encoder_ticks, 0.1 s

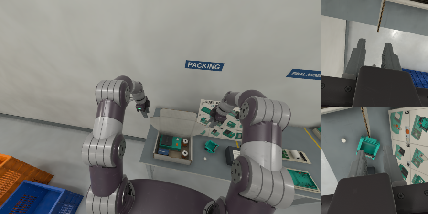R joints 7 31 19 77 11 51 -104, 535 -216 264, 6 14 -99, 100 -1 6, 29. L joints 7 32 16 81 12 50 -106, 532 214 266, 6 -16 -99, -100 0 -6, 30. Torso joints 790. Base. Camera 25 16 868, 69 13 -71, 19 -98 0
2132,2404,2264,2926,2174,2624,862,29,2133,2411,2228,2967,2190,2611,846,30,790,0,0,2048

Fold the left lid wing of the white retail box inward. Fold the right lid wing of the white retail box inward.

2132,2402,2266,2930,2175,2621,864,29,2136,2415,2230,2966,2190,2605,842,30,790,0,0,2048
